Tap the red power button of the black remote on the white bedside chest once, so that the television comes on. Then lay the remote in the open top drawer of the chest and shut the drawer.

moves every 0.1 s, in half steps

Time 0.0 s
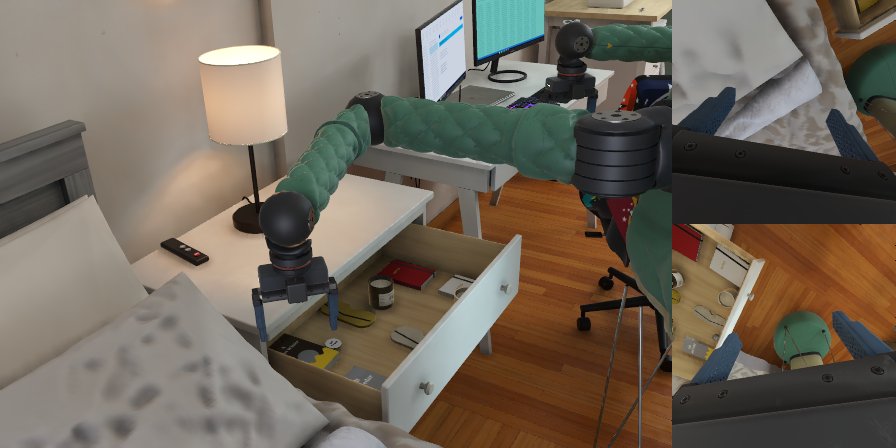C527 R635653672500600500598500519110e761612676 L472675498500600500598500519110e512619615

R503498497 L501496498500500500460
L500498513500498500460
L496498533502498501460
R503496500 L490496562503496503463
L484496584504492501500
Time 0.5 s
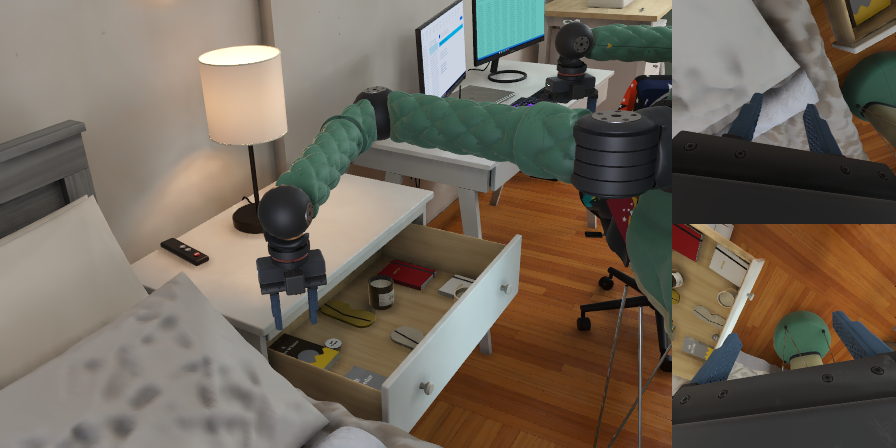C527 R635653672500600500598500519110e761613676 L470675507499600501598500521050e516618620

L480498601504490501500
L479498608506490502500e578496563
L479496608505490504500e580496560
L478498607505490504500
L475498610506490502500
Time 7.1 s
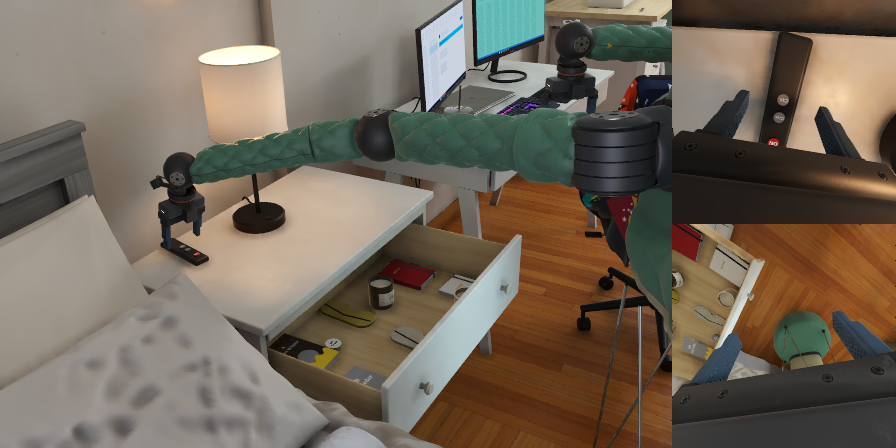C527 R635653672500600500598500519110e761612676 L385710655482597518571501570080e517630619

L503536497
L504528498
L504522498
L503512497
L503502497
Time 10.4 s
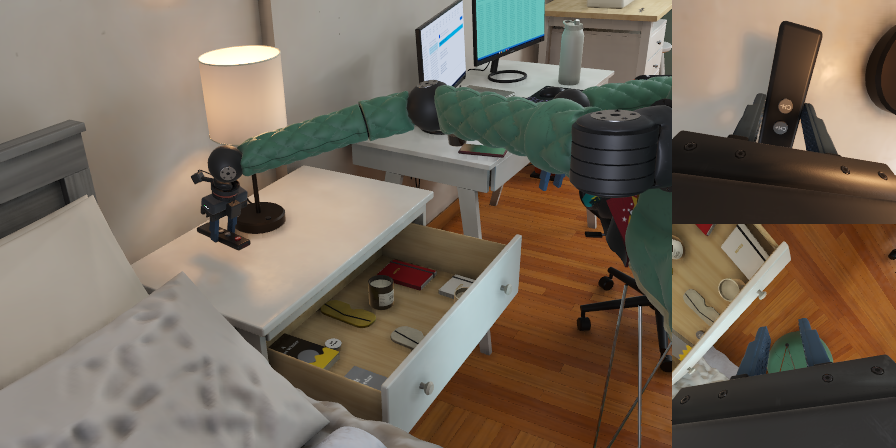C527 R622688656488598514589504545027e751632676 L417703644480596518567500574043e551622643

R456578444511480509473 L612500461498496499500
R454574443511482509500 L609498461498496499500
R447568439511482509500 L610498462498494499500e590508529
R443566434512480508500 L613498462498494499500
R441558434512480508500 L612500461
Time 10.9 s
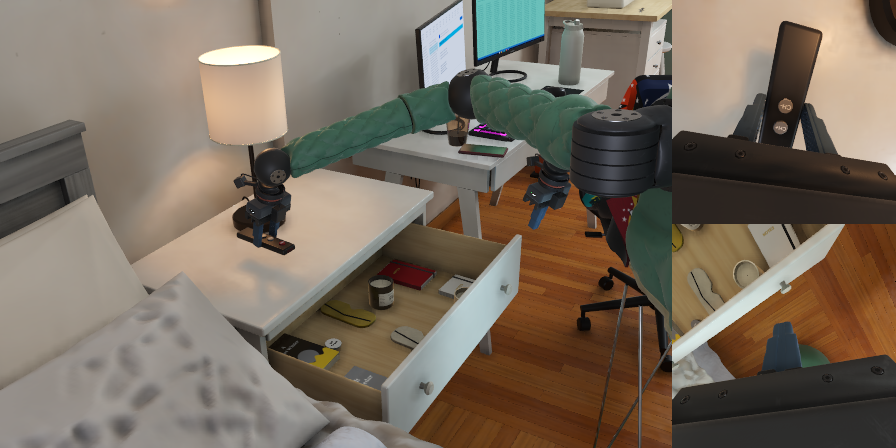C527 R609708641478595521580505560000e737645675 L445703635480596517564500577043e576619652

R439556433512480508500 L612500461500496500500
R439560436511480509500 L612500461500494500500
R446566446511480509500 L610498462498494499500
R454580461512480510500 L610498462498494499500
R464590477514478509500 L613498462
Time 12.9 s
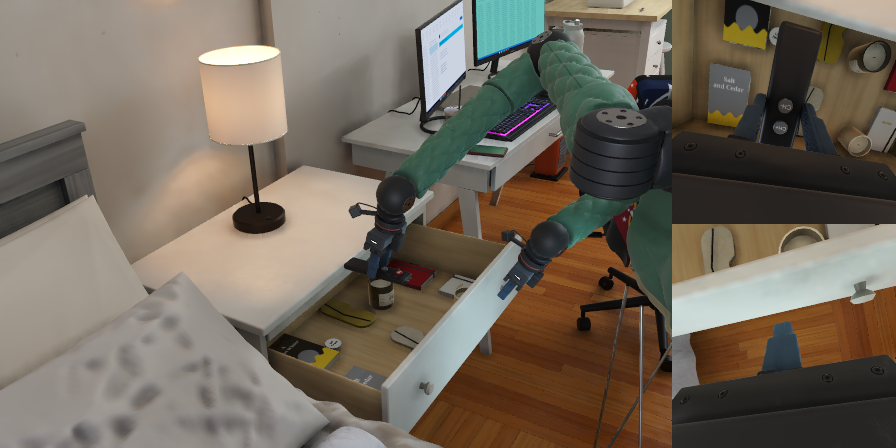C527 R589746627459587528556500583000e719666668 L510715613478597514556501583043e620601656

L498500499
hold
hold
hold
L501516498
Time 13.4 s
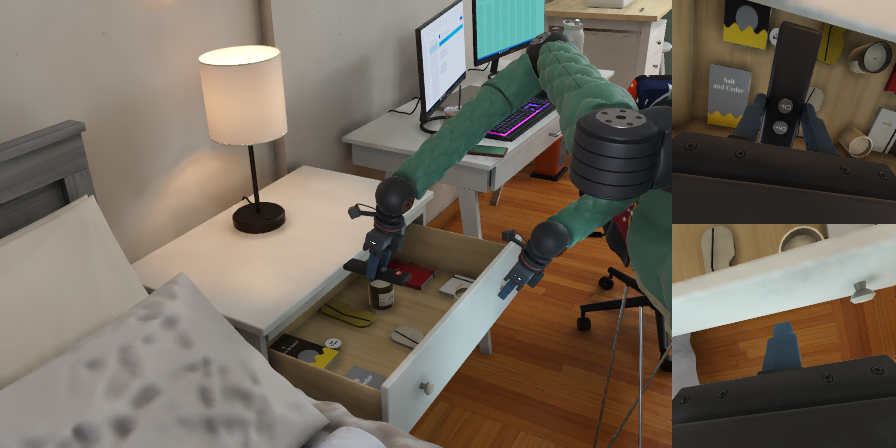C527 R589746627459587528556500583000e719666668 L510715613478597514556501583043e619602656

L501540498
L503570497
L504588498
L503598500
L503600500
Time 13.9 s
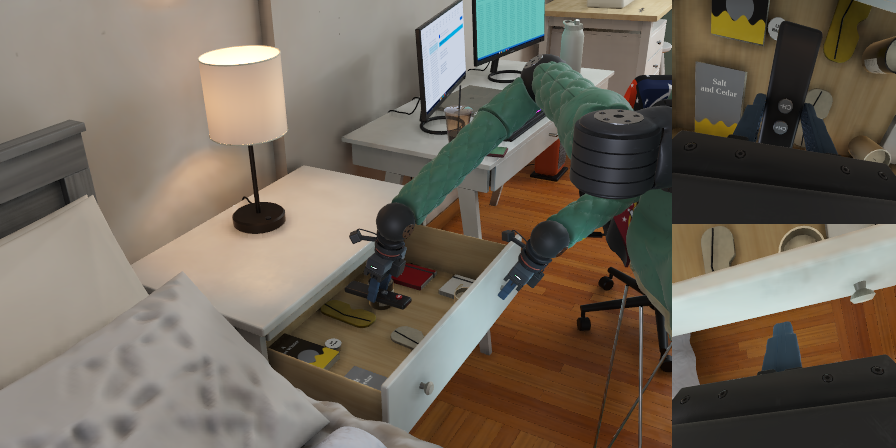C527 R589746627459587528556500583000e719666668 L510734613478597514556501583043e617617656

L503604497
L503604497
L503602497
L501600498
L503584500
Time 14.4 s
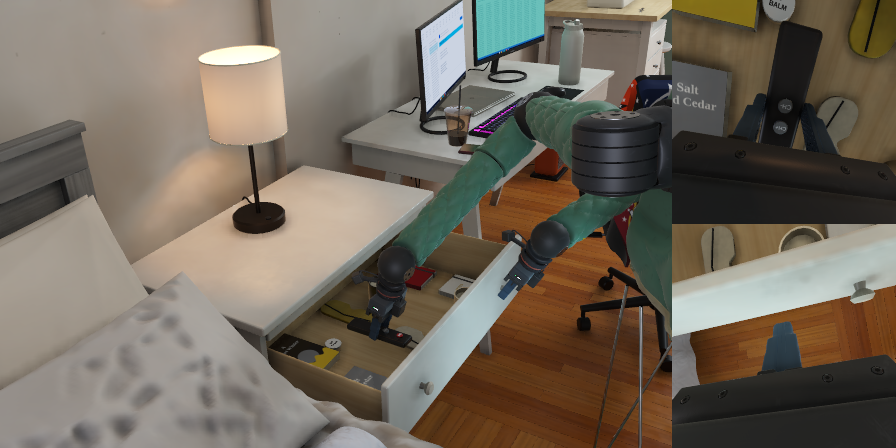C527 R589746627459587528556500583000e719666668 L510762613478597514556501583043e614639654

L503566500
L501544498e486532491
L503528497
L501522498
L501520498
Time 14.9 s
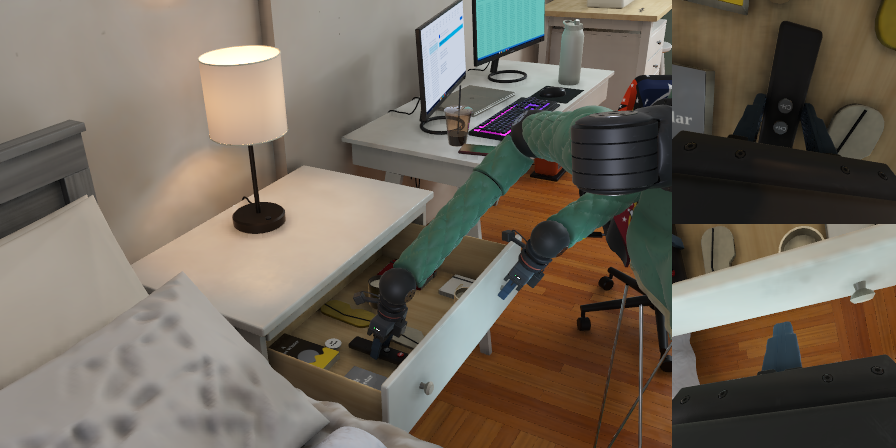C527 R589746627459587528556500583000e719666668 L510775613478597514556501583043e612647652

L501510498
L501500498500500500519
hold
L501498498
hold
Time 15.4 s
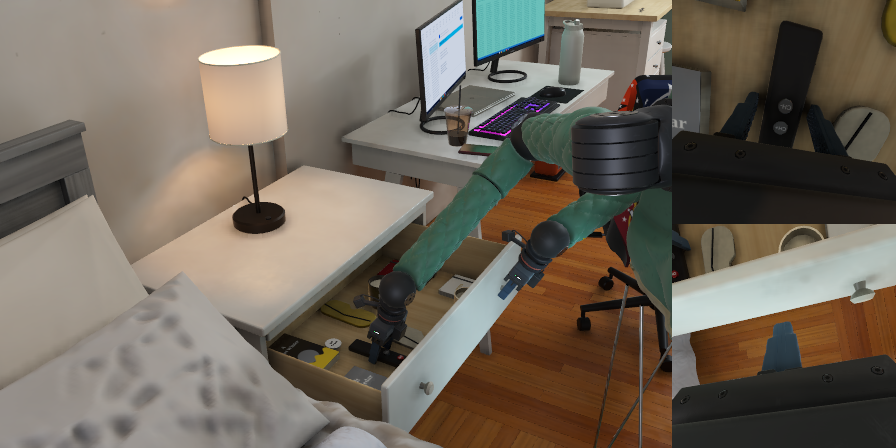C527 R589746627459587528556500583000e719666668 L510777613478597514556501583062e612649651

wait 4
L503496500
hold
hold
L501496498
hold
L501492498
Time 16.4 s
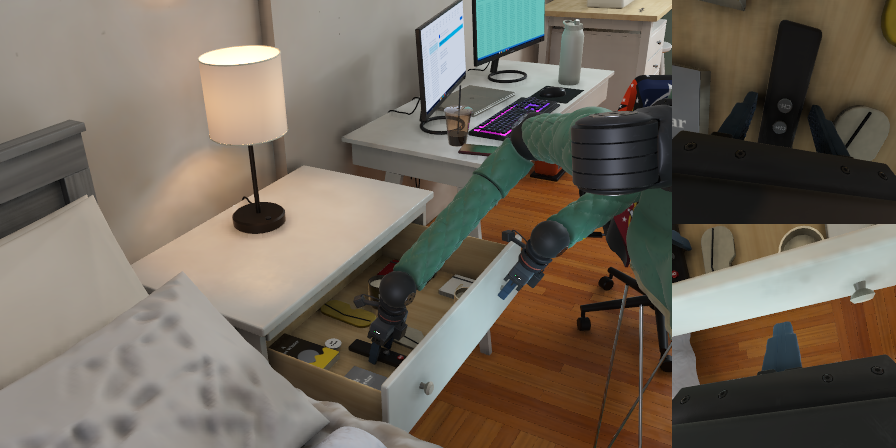C527 R589746627459587528556500583000e719666668 L510777613478597514556501583062e612648651

L501476498
L501456498
L501430498
L501410498
L501398498
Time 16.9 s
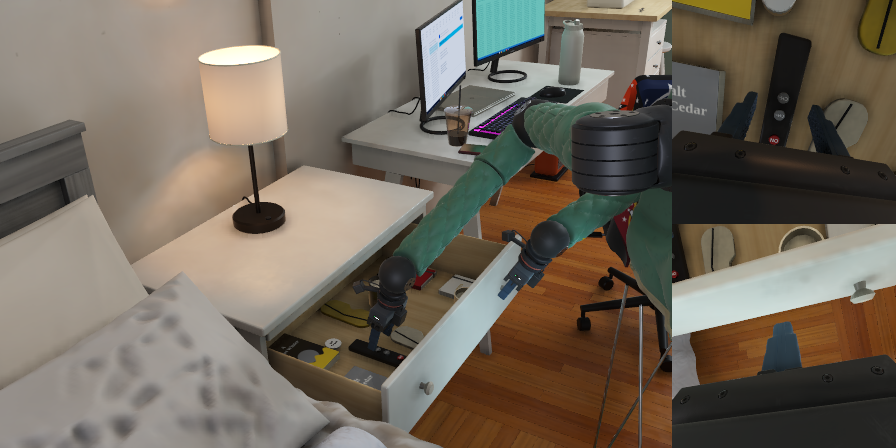C527 R589746627459587528556500583000e719666668 L510766613478597514556501583062e614639654

L503394500500500500540
L503394500500500500540
L500392500500500500540
L498392499500500500540
L501394498500500500540
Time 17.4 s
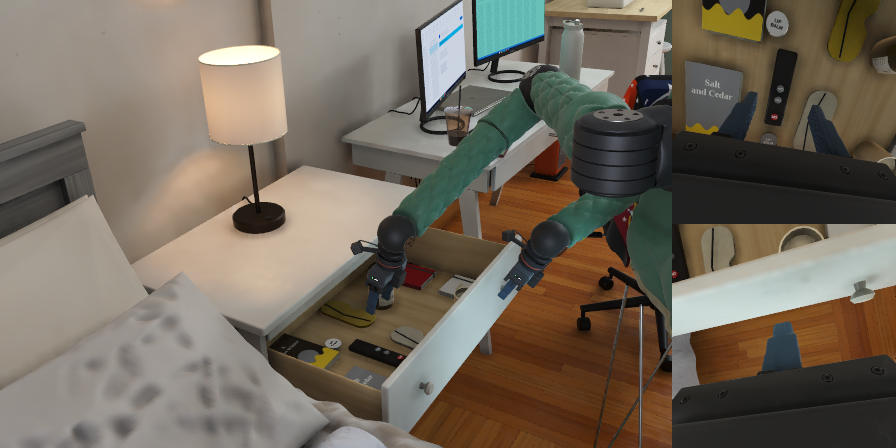C527 R589746627459587528556500583000e719666668 L510739613478597514556500583062e617619656

L501392498500500500540
L503394500500500500540e514414499
L501400498
L501408498e496404492
L501430498e485404490
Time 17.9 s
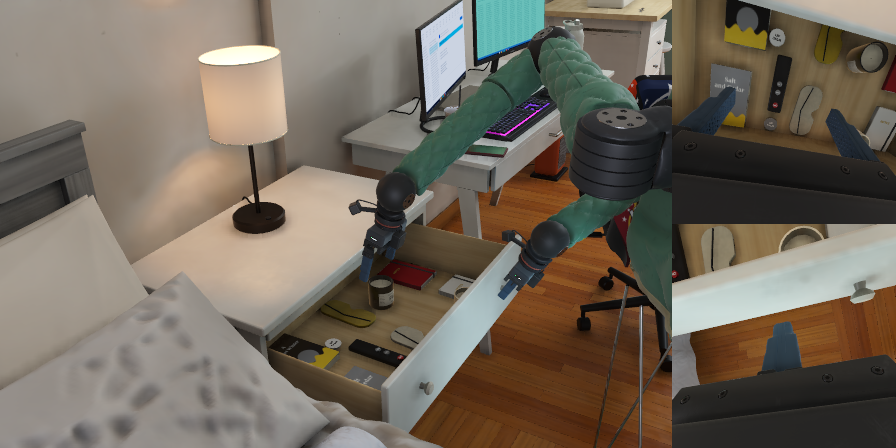C527 R589746627459587528556500583000e719666668 L510711613478597514556501583110e619596656

L501452498e485430490
L501476498e497474495
hold
hold
hold
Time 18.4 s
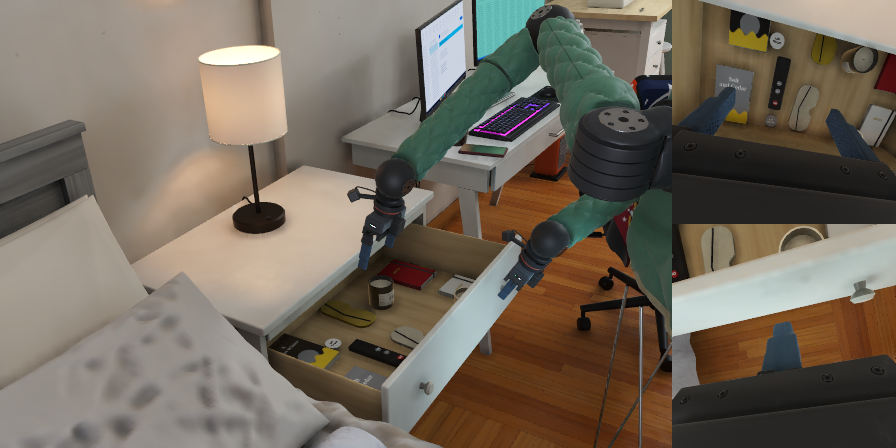C527 R589746627459587528556500583000e719666668 L510705613478597514556501583110e618587654

R486496507
R473496516
R465496523
R462498526502500501500
R458498528
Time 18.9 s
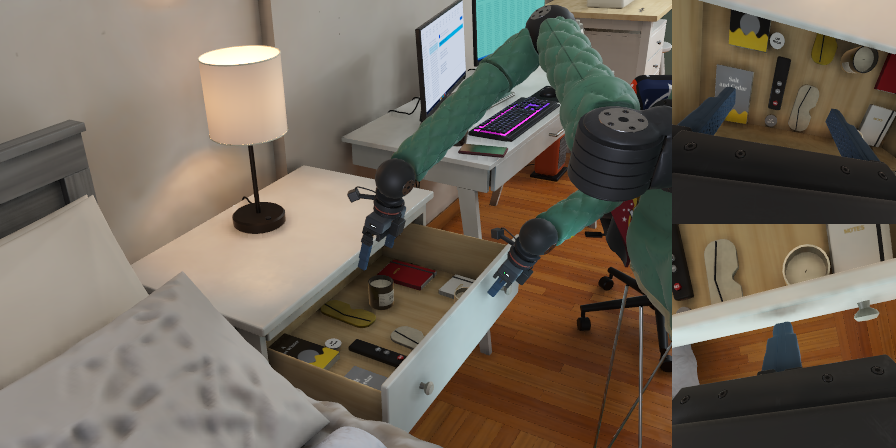C527 R582746631459587528556500583000e714665668 L510705613478597514556501583110e618587654

R456498531503500503500
R432498547505500507500
R413498560507500511500e457506489
R404498568508500512500e452506488
R404498568508500512500e446508486 L498500499
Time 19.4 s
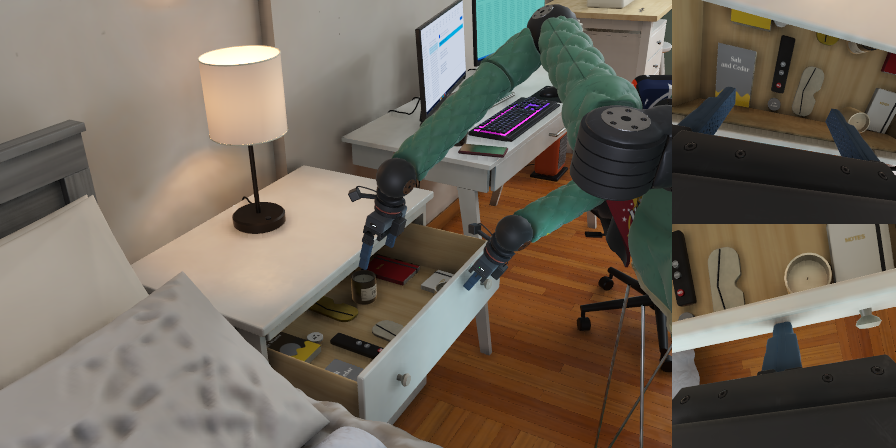C527 R567746641455584530556501583000e705665666 L510705613478597514556501583110e618587654

R404498568510500513500
R406498565510500513500
R405498566508500512500
R405498566508502509500
R408496566506502508500
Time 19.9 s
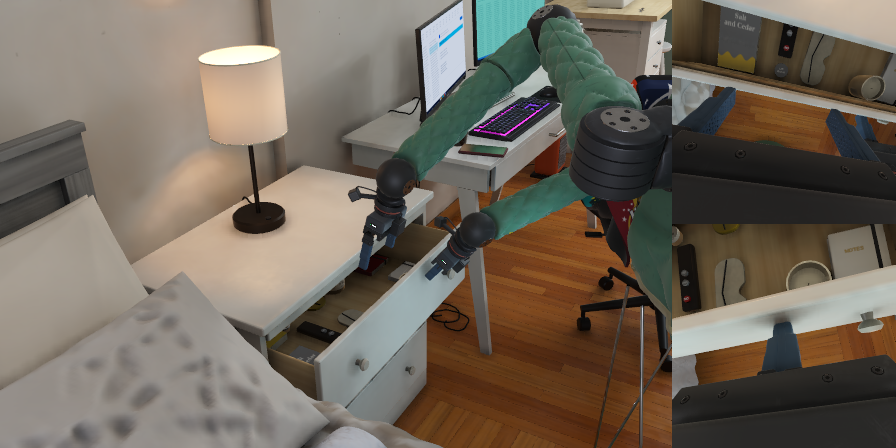C527 R544746657449579534556501583000e689665663 L511705613478597514556501583110e618587654

R410496563
R416496560
R425496555503500503500
R444496542
R457496532
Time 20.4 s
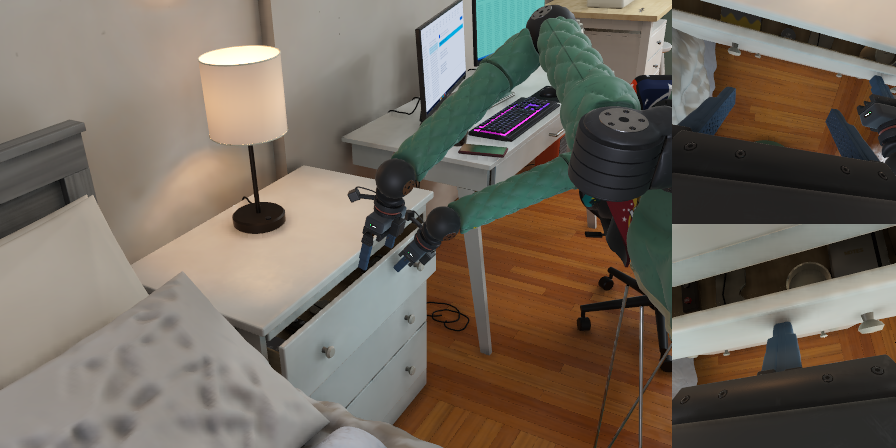C527 R525747670448578535556500583000e673662657 L510705613478597514556501583110e618587654

R468496525
R472496524
R472496524
R473496522
R480496517
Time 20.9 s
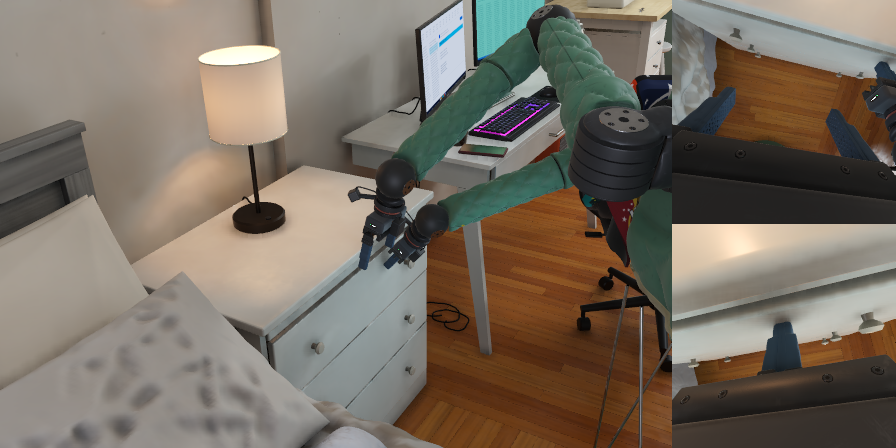C527 R519747674448578535556500583000e667661654 L510705613478597514556501583110e618587654

hold
hold
R502496504
R516494493505500504540
R542488475503500503540e542514515
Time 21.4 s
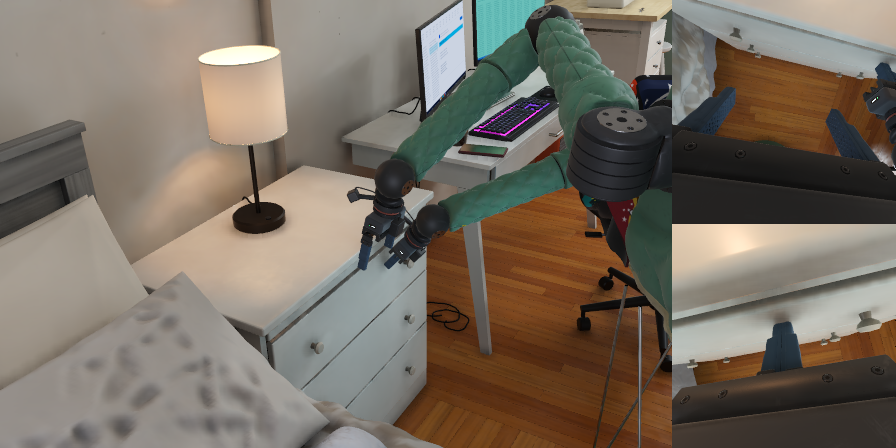C527 R521746673447577536556500583010e668661655 L510705613478597514556501583110e618587654

R563478456502500501540
R571464453500502503540
R568454453502500501540 L503496497
R564454455500500500540 L500498497
R555460460498500499530
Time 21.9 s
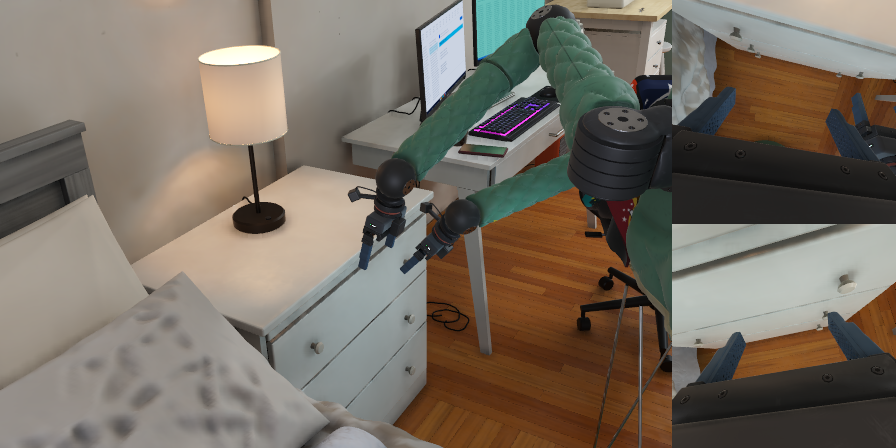C527 R537738663447576536556500583100e685660663 L510705613478597514556501583110e618587654

R540470471
R528478482
R516488490
hold
hold
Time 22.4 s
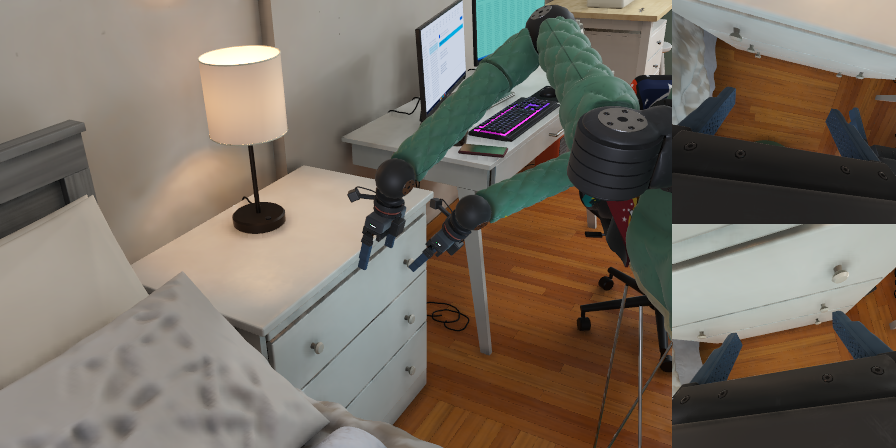C527 R543734658447577536556500583110e690658666 L510705613478597514556501583110e618587654

hold
hold
hold
hold
hold
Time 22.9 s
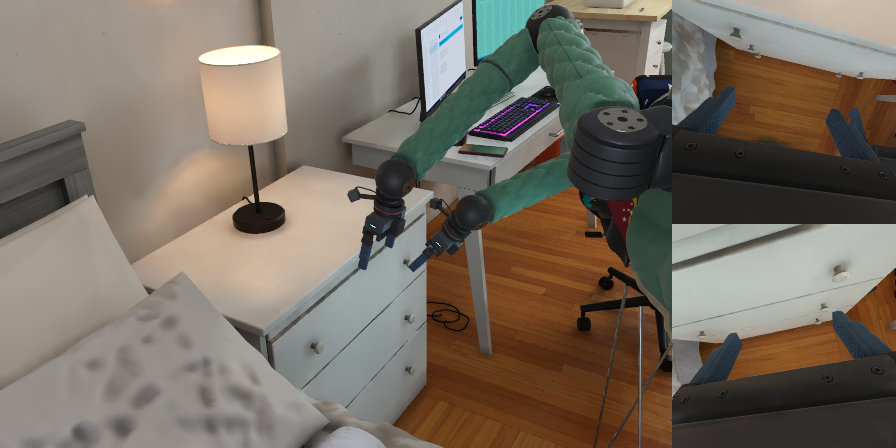C527 R543734658447577536556500583110e690658666 L510705613478597514556501583110e618587654

hold
hold
hold
hold
hold
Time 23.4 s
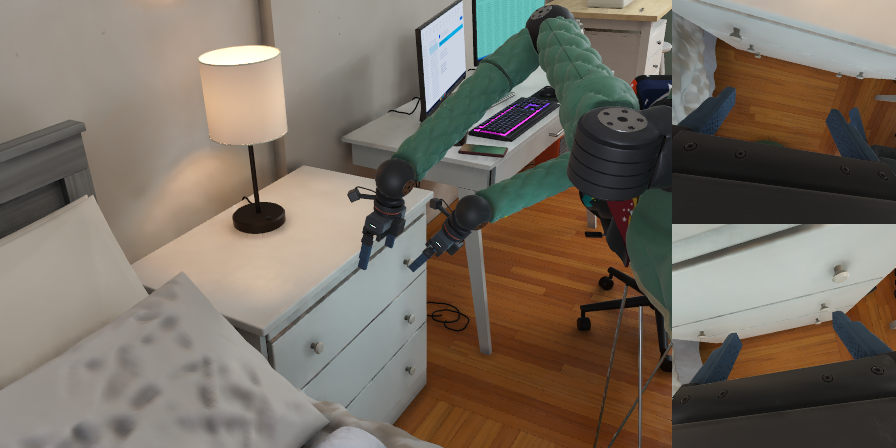C527 R543734658447577536556500583110e690658666 L510705613478597514556501583110e618587654

done
